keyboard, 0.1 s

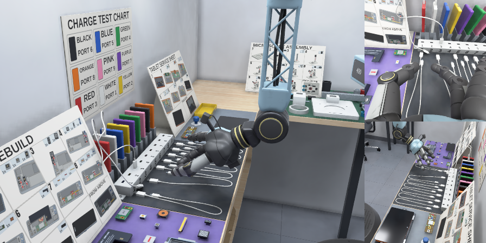R 3 465 868, -79 56 24, 28 -1 96, 27, tips 0 -26 176, 30 125 157, 0 24 178, -30 125 157. Base. Camera 574, 0 36 93, 100 -1 0

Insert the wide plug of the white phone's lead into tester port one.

> d2 f4 w14 x1
